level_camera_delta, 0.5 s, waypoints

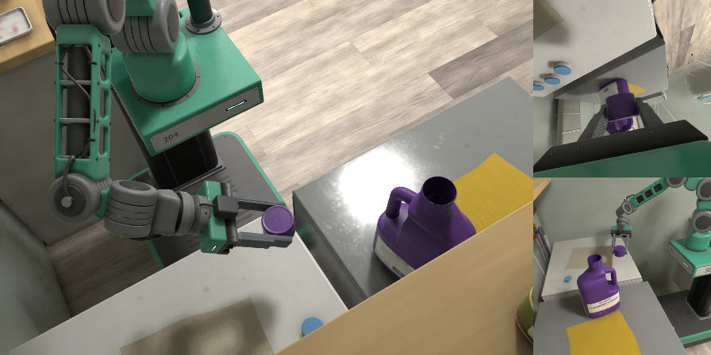R -45 845 423, 84 52 12, -15 0 99, 57. Camera 1007, -7 85 52, 100 8 0

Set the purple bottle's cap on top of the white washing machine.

R473608501500500501488
